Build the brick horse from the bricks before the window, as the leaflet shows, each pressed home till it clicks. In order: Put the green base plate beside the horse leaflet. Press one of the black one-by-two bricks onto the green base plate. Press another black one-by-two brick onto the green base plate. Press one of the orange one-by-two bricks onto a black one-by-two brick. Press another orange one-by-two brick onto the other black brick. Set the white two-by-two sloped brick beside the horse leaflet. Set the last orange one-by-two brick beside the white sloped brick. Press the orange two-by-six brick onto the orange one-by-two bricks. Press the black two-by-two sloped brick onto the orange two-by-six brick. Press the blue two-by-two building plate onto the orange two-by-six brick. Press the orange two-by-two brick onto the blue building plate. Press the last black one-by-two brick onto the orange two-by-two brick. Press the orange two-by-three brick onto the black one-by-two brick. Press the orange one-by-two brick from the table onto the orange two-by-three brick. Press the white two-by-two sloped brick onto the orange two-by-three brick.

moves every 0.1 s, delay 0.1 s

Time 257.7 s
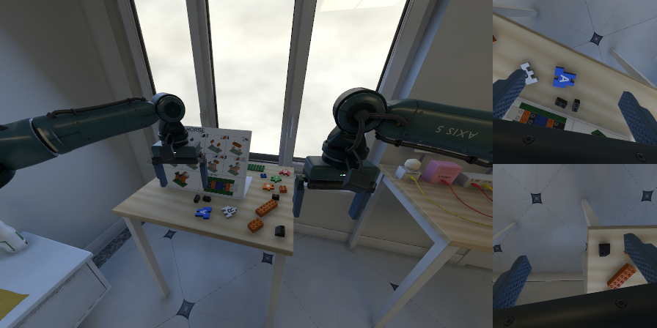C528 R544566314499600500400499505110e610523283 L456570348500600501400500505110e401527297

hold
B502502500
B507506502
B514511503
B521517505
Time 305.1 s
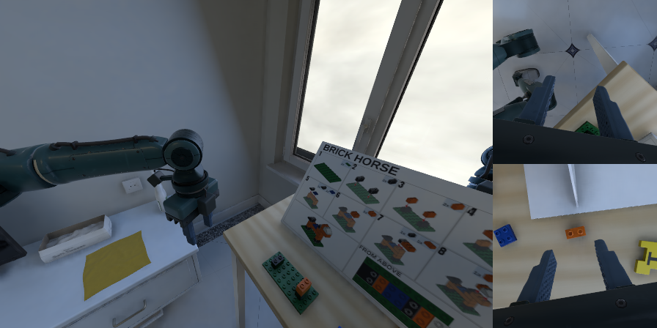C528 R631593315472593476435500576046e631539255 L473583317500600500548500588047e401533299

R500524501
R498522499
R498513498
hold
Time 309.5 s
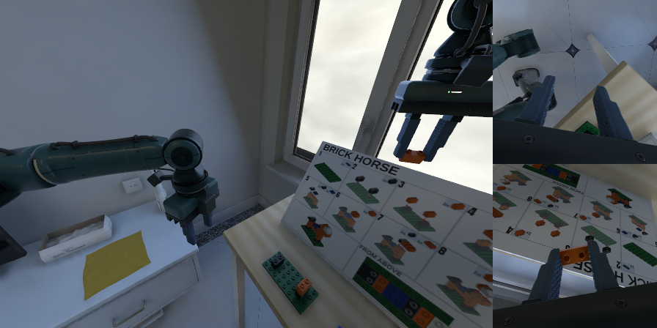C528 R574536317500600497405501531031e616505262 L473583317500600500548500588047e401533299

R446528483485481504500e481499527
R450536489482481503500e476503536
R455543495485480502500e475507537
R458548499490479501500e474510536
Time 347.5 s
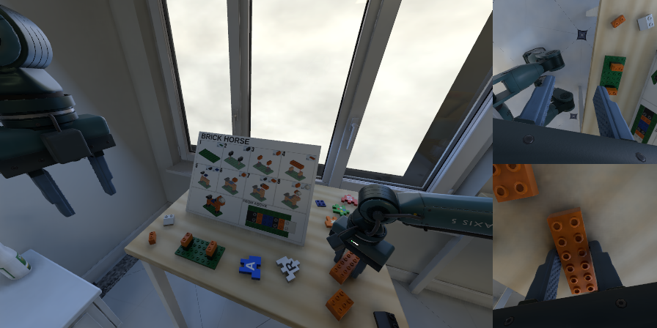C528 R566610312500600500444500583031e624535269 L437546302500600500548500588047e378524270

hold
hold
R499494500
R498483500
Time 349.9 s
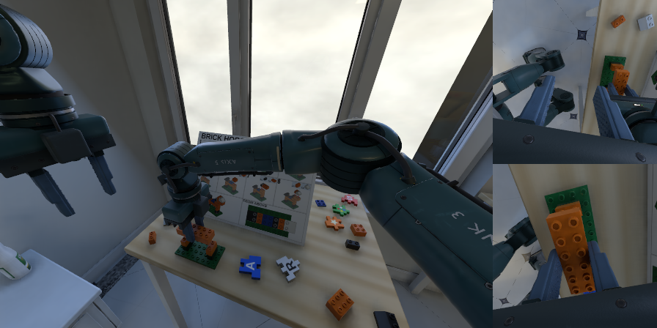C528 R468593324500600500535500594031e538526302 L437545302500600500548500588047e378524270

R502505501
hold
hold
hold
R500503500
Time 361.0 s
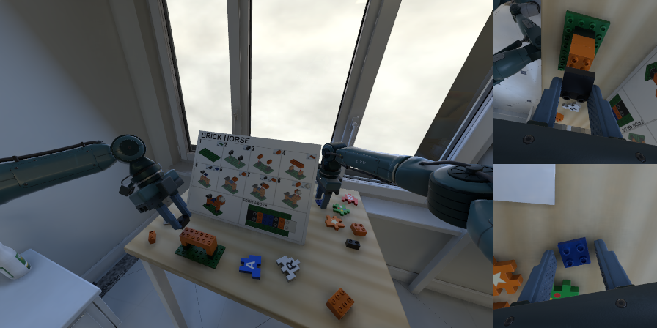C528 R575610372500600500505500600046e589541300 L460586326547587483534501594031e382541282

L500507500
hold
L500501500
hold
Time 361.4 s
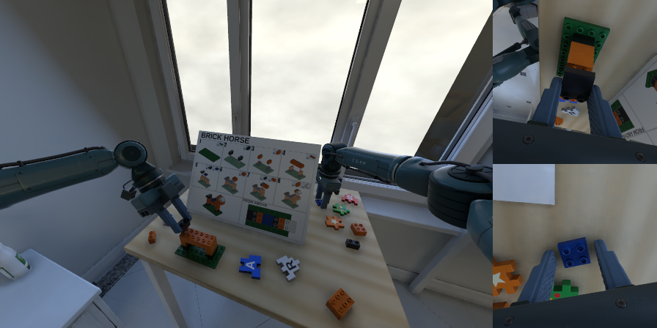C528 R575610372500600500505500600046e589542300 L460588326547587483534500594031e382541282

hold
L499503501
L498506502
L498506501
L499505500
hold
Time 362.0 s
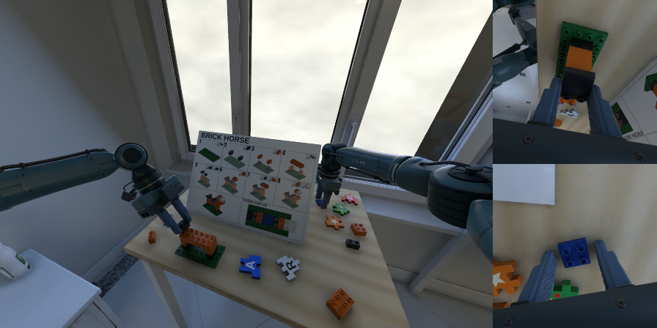C528 R575610372500600500505500600046e589542300 L459590327547587483534500594031e382542282

hold
hold
L501500500
hold
hold
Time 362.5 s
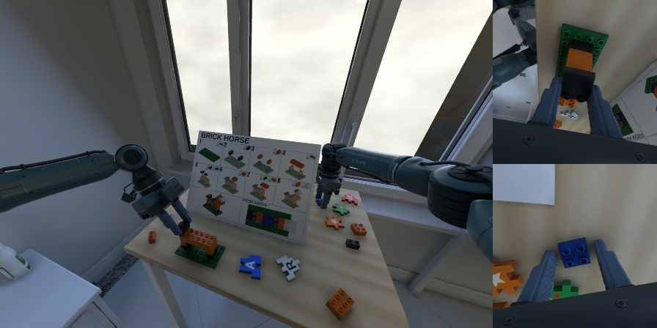C528 R575610372500600500505500600046e589542300 L459590327547587483534500594031e382542282

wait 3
L500501500499500501500
L500503500
L500505500
L500509500
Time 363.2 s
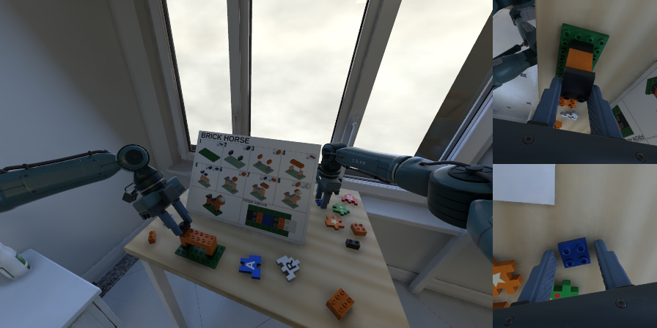C528 R575610372500600500505500600046e589542300 L459591327546587482534502594031e382543282

L500512500
L500513500
L499514499
hold
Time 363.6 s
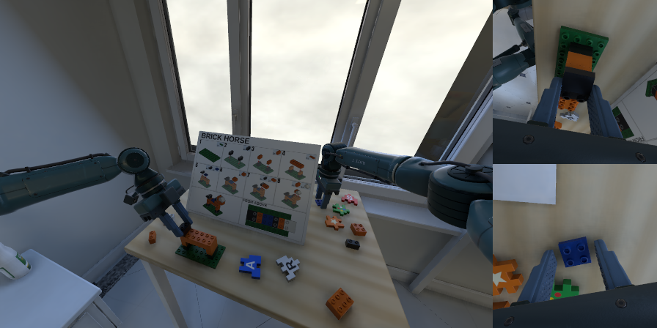C528 R575610373500600500505500600046e589542301 L459592327547586483534500594031e382543283

L500513499
L500507499
L500501499
L500500499e501495501
hold
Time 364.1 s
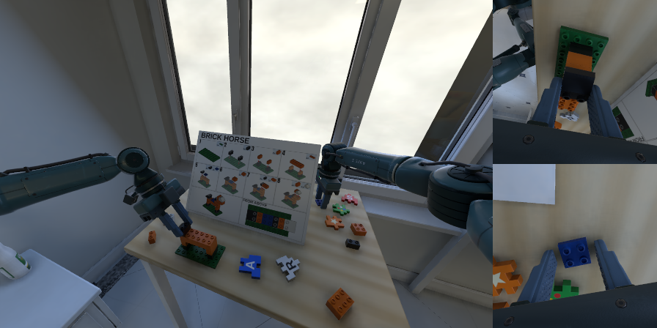C528 R575610372500600500505500600046e589542300 L459592327546587482534501594031e382543282

L500500500
hold
R500500500500500500460 L500500500500500500510
R500500500500500500460
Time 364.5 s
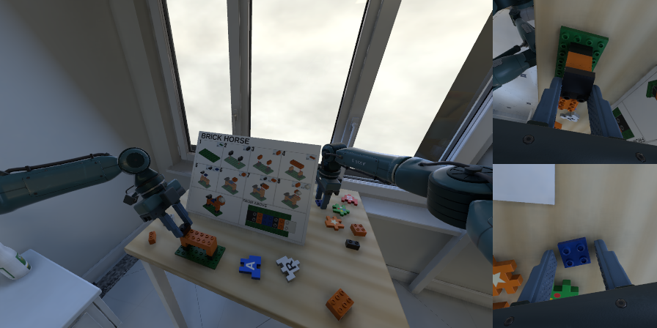C528 R575611372500600500505500600046e589542300 L459592327546587482534502594031e382543282

R500500500500500500460
R500500500500500500463
hold
hold
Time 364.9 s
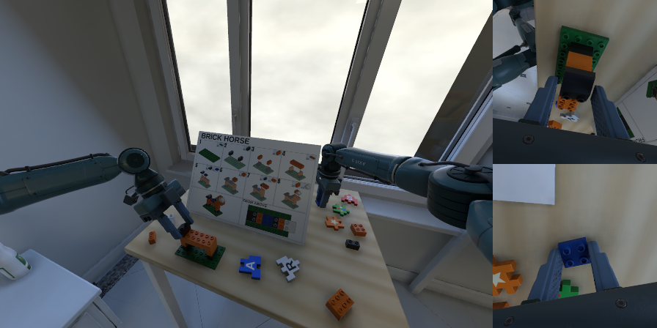C528 R575611372500600500505500600031e589542300 L459592327546587482534502594041e382543282

R500499500 L500498500
R501489499500500501500 L500488500
R502477497500499503500 L497479501500500501505
R507468490500497509500 L485480504502500504500
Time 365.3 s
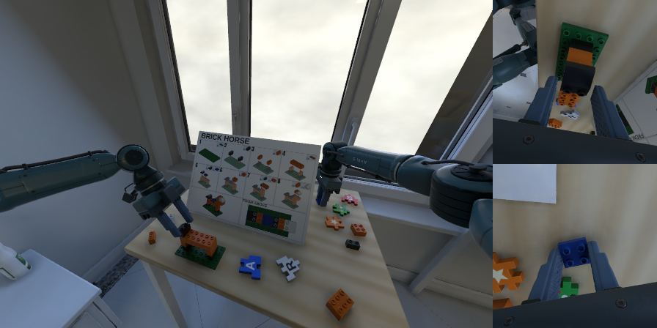C528 R575606372498600500504500600031e591539299 L459588327546587482534502594041e382541282

R513467481500495517500 L470488507503500508500
R517476466499494525500 L457493506505500512500
R515485454499494528500 L450496504506500516500
R503487447499499520500e552501452 L446497502506500517500e489493482
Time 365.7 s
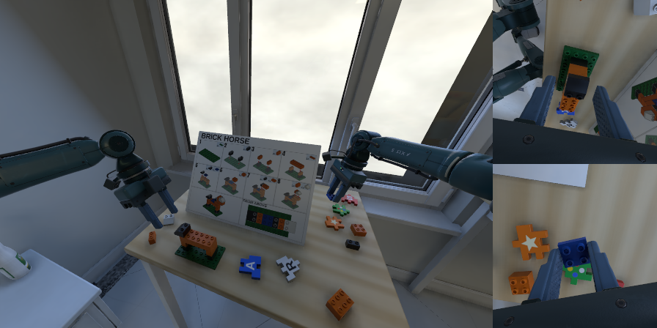C528 R581595359468595499496499600031e610538286 L443584329531594488534500594046e379539277

R486484446499503509500e540493455 L446498502506500517500e490493482
R471483447499505499500e527488464 L448499501506501516500e491496483
R464485449499505493500 L454500501505501515500e492499485
R457490453499502488500 L463499501504500513500
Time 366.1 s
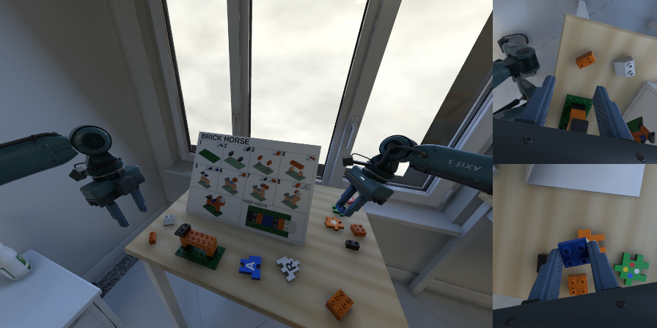C528 R571589337466594502502499600031e623534270 L421583330509599497534500594046e375537270

R452496457499499485500 L471499500503500510500
R448501465499497485500 L482500500502500506500
R444503471499497485500
R441503480500499487500e458479540
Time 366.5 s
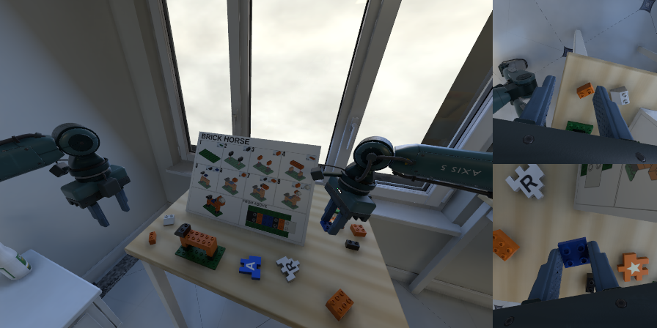C528 R550588322487599500499500600031e616528278 L413583330500600500534500594046e373538267

R438501488500502491500e449480541
R436500494500505494500e445484538
R435498498500507496500e440488534
R434497501500509498500e438491528
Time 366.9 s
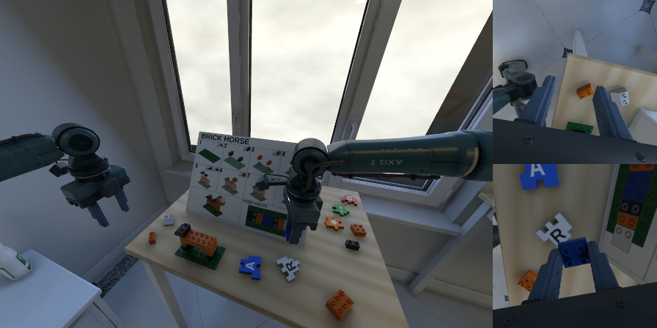C528 R523588319498600500505500600031e593520294 L413583330500600500534500594046e373538267

R433496503500510499500e437494523
R433496505501510500500e436497517
R434497506501510500500e437499511
R436498506501510500500
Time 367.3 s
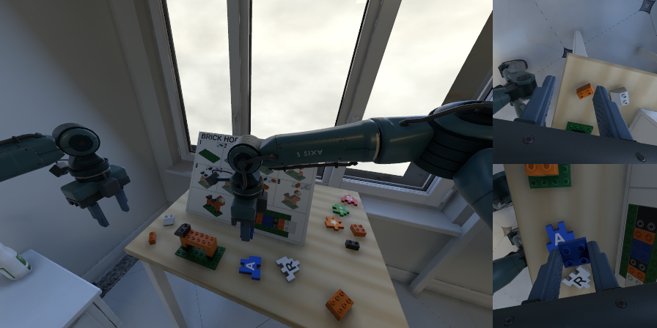C528 R495586321500600500519500598031e566519302 L413583330500600500534500594046e373538268

R436499506500511501500
R445503506501509501500
R456507505501507501500
R473511503501504500500
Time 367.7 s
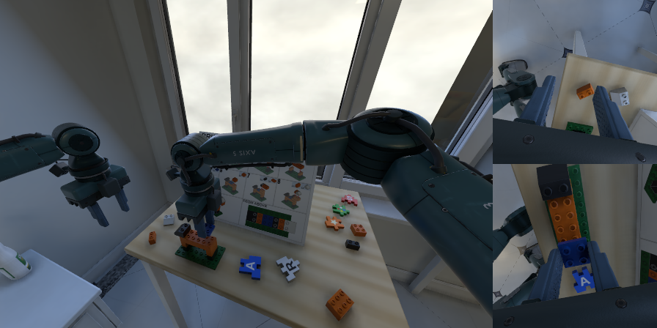C528 R472587323500600500533500595031e542522302 L413583330500600500534500594046e374538268

R490515502500502500500
R499513502
R501508502
R501504501
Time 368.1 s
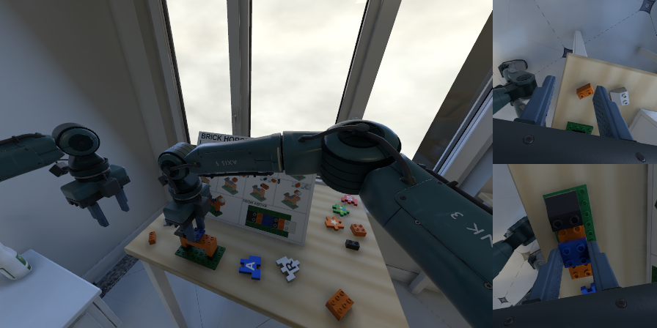C528 R469592324500600500534500594031e539525302 L413583330500600500534500594046e373538267

hold
hold
hold
R500499500
R500499499
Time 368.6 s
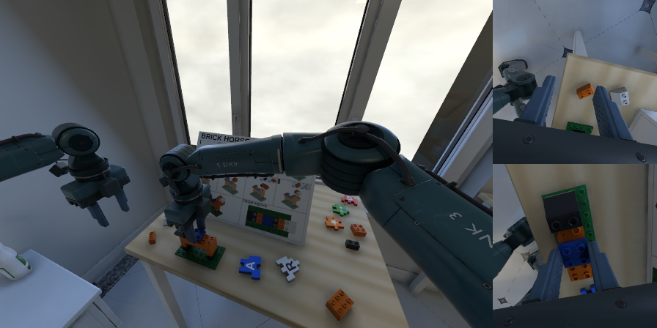C528 R469593324500600500534500594031e539526302 L413583330500600500534500594046e373538267

hold
hold
hold
R500500500501500501500
R499501500501500502500
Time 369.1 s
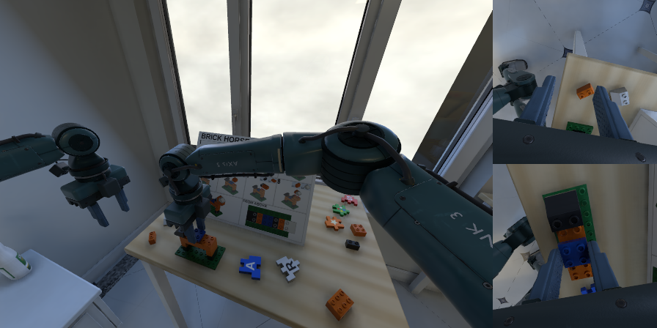C528 R469593324500600500534500594031e539525302 L413583330500600500534500594046e373538267

R500503500
R500505500
R500509500
R500513500
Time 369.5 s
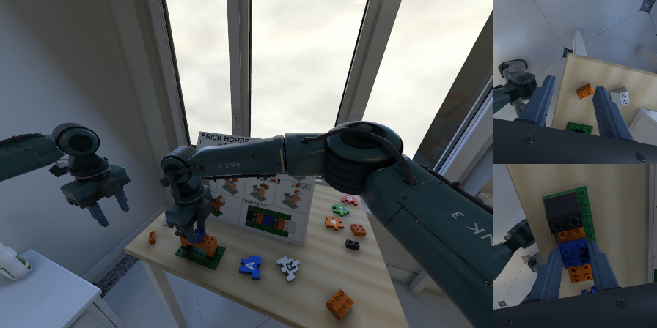C528 R469594324498600501534500594031e540526303 L413583330500600500534500594046e373538268

R500514500
R500515500
R500515500
R500514500
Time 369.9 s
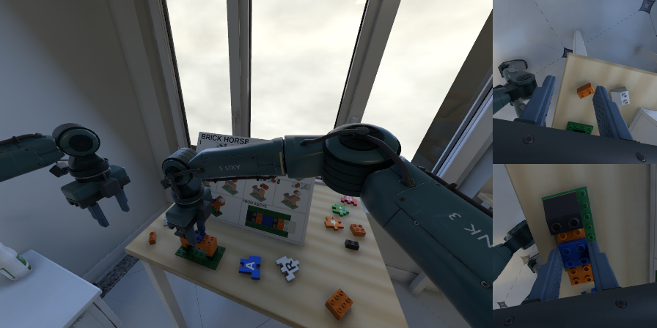C528 R469595324498600501534500594031e539527303 L413583330500600500534500594046e373538268

R500508500
R500501500
R500500500
L500499501
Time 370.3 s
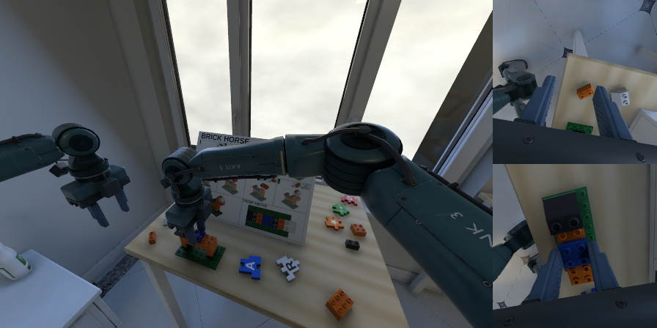C528 R469594324498600501534500594031e540526302 L413583330500600500534500594046e373538267

hold
hold
R500500500500500500510
hold
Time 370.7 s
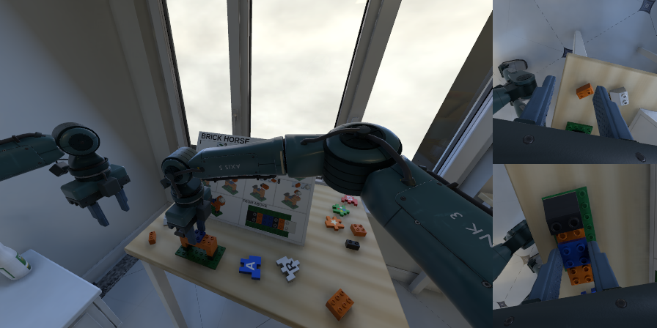C528 R469594324498600501534500594035e540526302 L413583330500600500534500594046e374538268

hold
hold
R500498500
R500489500
R502479499500501500505
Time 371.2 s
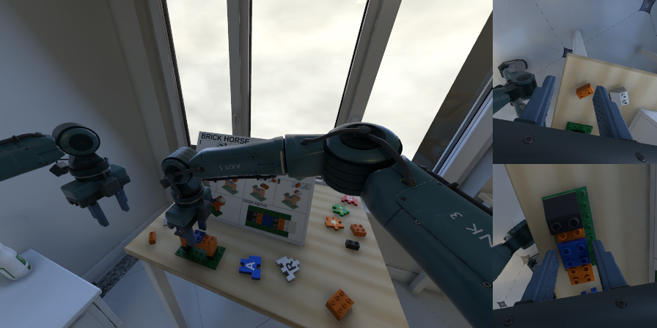C528 R469594324498600501534500594041e540525302 L413583330500600500534500594046e374538268

R514480492500504500500
R529489484499509500500
R544498478499513500500e544481500
R553503474500517499500
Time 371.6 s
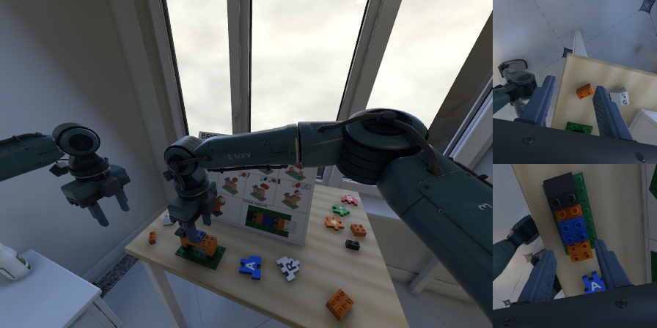C528 R477587319498600501542500591046e552518302 L413583330500600500534500594046e374538268

R558505470500519499500
R560506469499519500500
R562506472499519500500
R563506478499519499500
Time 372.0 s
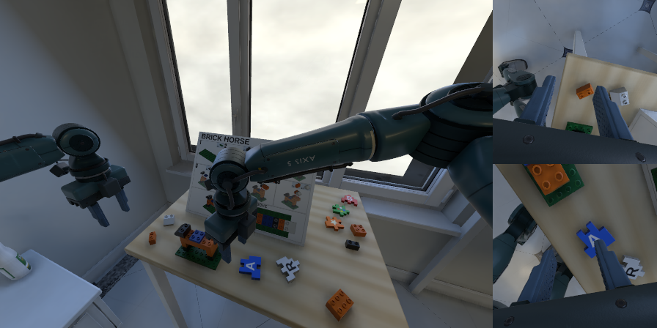C528 R501589307499600502565500576046e576512298 L413583330500600500534500594046e373538268

R564506490499519499500
R566506502499520500500e559503472
R564505516499520500500e554508471
R563504526499520499500e548511471
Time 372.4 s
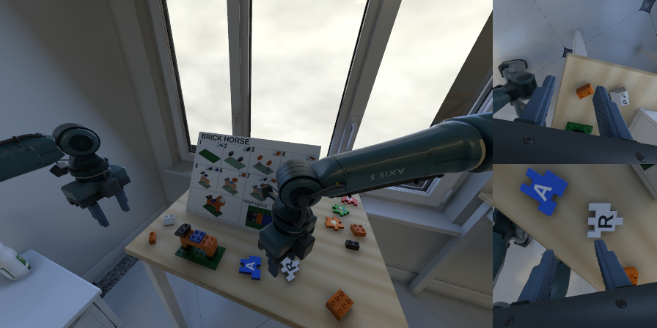C528 R528591304499600502583500555046e600513286 L413583330500600500534500594046e373538268

R560504531499519499500e538512474
R560504533500519499500e532512475
R561504534500519499500e527513477
R560504534500519499500e522514481
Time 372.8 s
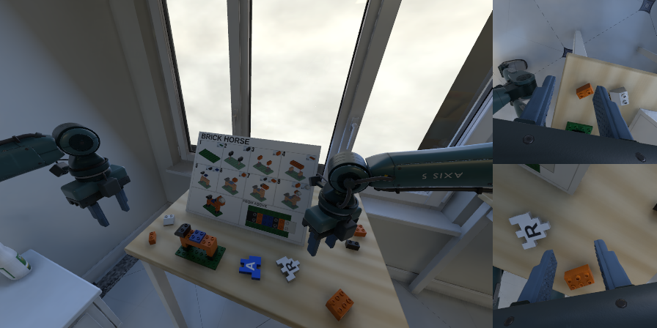C528 R556593318499600500596501527046e614519276 L413583330500600500534500594046e373538268

R560504534500519499500e517511484
R558504533500519499500e513510488
R553505530500517499500e510517494
R546507526500515500500
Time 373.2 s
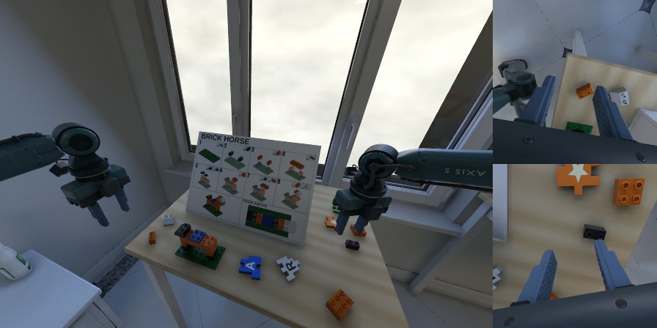C528 R580595331500600500600500500046e620525271 L413583330500600500534500594046e374538268

R535511519501510500500
R524512513501505499500
R512509507500502499500
hold
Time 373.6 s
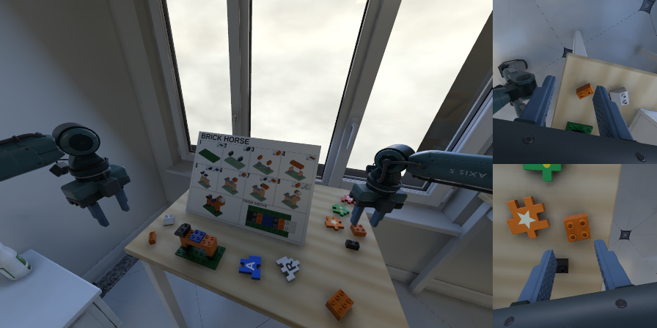C528 R591599337500600500600500490046e621528271 L413583330500600500534500594046e373538268

hold
hold
hold
hold
hold
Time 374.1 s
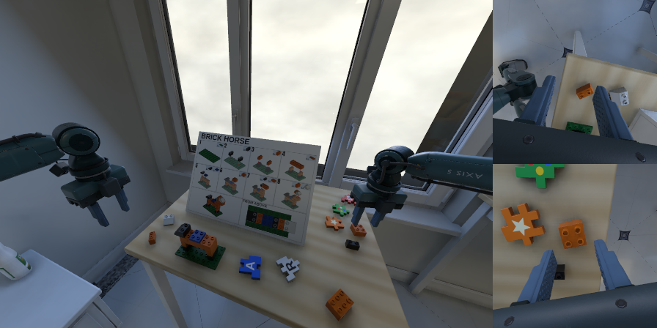C528 R591599337500600500600500490046e621528271 L413583330500600500534500594046e374538268

R499500500
hold
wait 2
R500510504
R500520508500501500500
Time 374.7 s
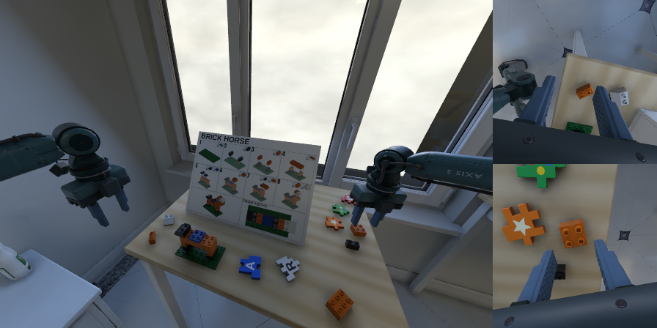C528 R591601338500600500600500490046e621529272 L413583330500600500534500594046e374538268

R501524507
R501521502
R500515500
R500509500
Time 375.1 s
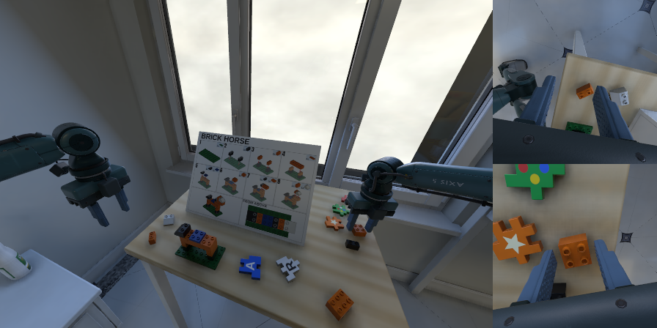C528 R591609339500600500599500489046e620532275 L413583330500600500534500594046e373538268

hold
hold
hold
R500500500500500500460
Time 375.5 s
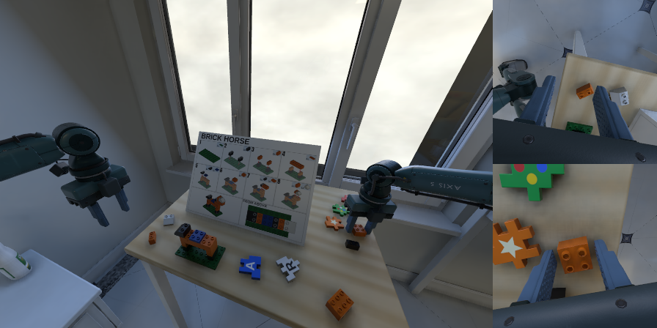C528 R591610339500600500599500489046e620532275 L413583330500600500534500594046e374538268

R500500500500500500460
R500500500500500500460
hold
R500498500
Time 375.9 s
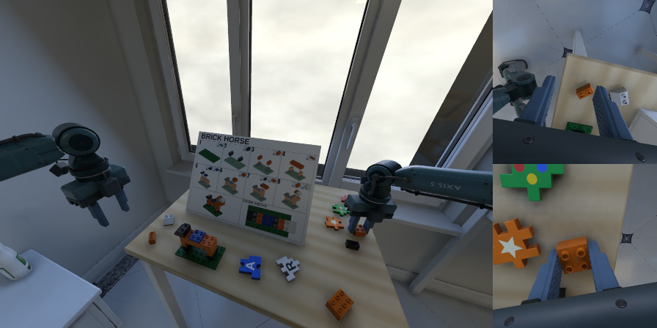C528 R591610339500600500599500489031e620532275 L413583330500600500534500594046e374538268

R500489500
R499478499500499500500
R494467497500495500500
R488462493500490500500e500483494
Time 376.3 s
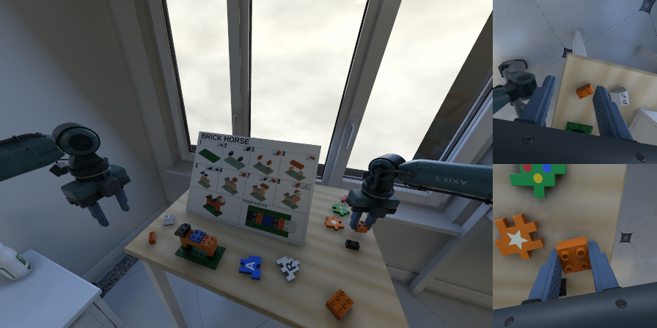C528 R590602339500600500600500492031e620530273 L413583330500600500534500594046e373538268

R474464484500485500500
R460473475499483500500
R450484470499482500500
R447493467499482500500
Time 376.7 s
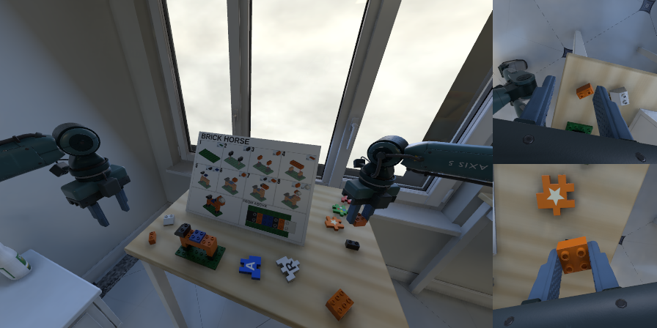C528 R575590330500600500599500516031e620524271 L413583330500600500534500594046e374538268

R446497466500482500500e489490510
R445498466500482501500e485488513
R445498467499483501500e481488517
R445498466499483500500e476488521
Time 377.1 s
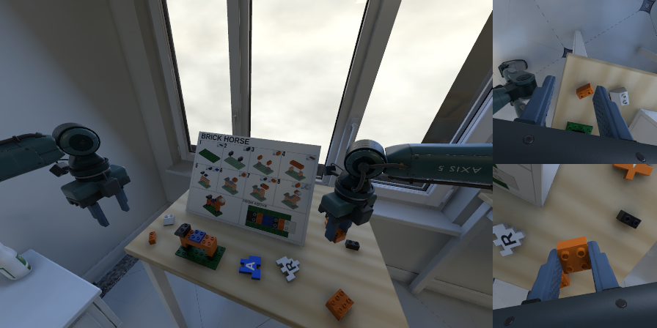C528 R549588314500600500590500544031e614519277 L413583330500600500534500594046e373538268

R444498466500482500500e470487524
R445498469499482501500e465487525
R442498476499482501500
R439497486499482501500
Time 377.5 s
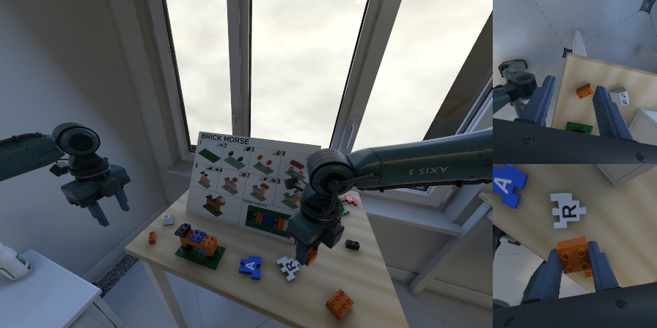C528 R528588304501600500577499563031e598513288 L413583330500600500534500594046e373538268

R438497500500482501500
R439496513500482501500
R440496522500482500500
R441496528500482500500e443507516
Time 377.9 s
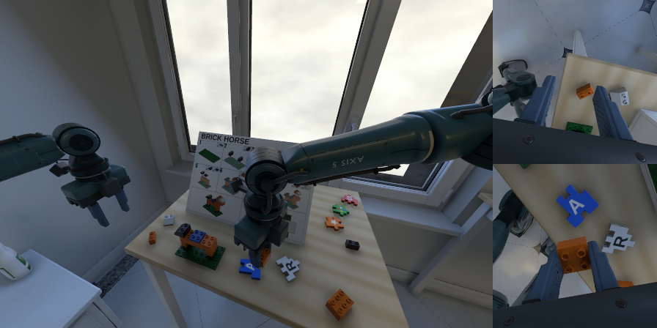C528 R500586308501600499555500583031e574514299 L413583330500600500534500594046e374538268

R444497529501483501500e446509511
R447499529501483501500e448512507
R455504525501487501500
R465509520501491501500
